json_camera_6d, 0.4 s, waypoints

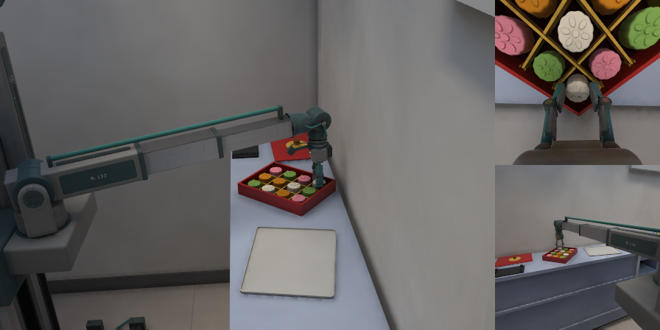R 245 52 1890, 6 90 44, -9 -43 90, 42. Base. Camera 938, -6 -90 -44
{"arm": {"position": [0.245, 0.052, 1.890], "rotation": [-0.994, 0.089, -0.055, -0.088, -0.432, 0.898], "gripper": 0.042}, "base": [0.000, 0.000, 0.000]}

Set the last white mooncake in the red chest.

{"arm": {"position": [0.246, 0.058, 1.892], "rotation": [-0.994, 0.094, -0.058, -0.093, -0.433, 0.897], "gripper": 0.057}, "base": [0.000, -0.001, 0.000]}
